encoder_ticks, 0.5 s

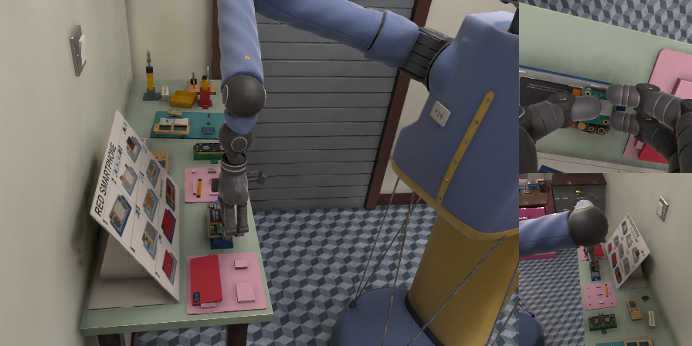R joints 109 29 -115 114 -69 7 88, 694 -96 41, 3 1 -100, 9 100 1, 5, tips 0 -15 158, 15 10 159, -15 15 161. Torso joints 587. Camera 998 709 800, -35 -75 -56, -92 38 7
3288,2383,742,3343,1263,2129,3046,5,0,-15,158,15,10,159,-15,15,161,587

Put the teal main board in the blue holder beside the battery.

3280,2408,747,3354,1287,2114,3037,0,0,-14,158,15,10,159,-15,10,158,587
